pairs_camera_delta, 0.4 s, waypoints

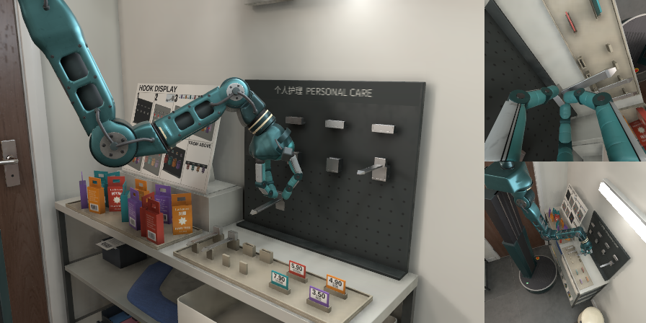R 77 73 926, 12 94 32, -97 3 25, 15, tips 0 -21 152, 5 3 145, -17 10 151. Base. Camera 427, 0 -98 -21

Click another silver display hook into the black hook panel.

position x=+79 y=-94 z=-24 rotation rx=+4.7 ry=+1.2 rz=-5.8 grip=-15 thumb thumb_x=+0 thumb_y=+10 thumb_z=-5 index index_x=+0 index_y=+0 index_z=+0 middle middle_x=+14 middle_y=-8 middle_z=-7 | base forward=+0 left=+0 turn_left=+0.0
